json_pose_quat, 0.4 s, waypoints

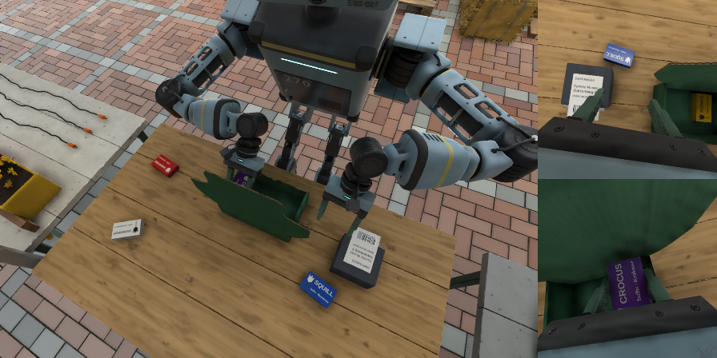R 512 -75 128, 64 -2 -77, -3 -100 0, 55. L 506 231 173, 47 -4 -88, -11 -99 -2, 76. Base. Camera 768 209 828, -41 -26 -87, -45 89 -6
{"right": {"position": [0.512, -0.075, 0.128], "rotation": [0.004, 0.940, -0.012, 0.341], "gripper": 0.055}, "left": {"position": [0.506, 0.231, 0.173], "rotation": [0.004, 0.968, -0.055, 0.245], "gripper": 0.076}, "base": [0.000, 0.000, 0.000]}

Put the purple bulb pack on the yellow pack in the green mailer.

{"right": {"position": [0.517, -0.047, 0.118], "rotation": [0.001, 0.940, -0.010, 0.341], "gripper": 0.052}, "left": {"position": [0.589, 0.276, 0.125], "rotation": [0.007, 0.975, -0.089, 0.204]}, "base": [-0.001, 0.000, 0.000]}
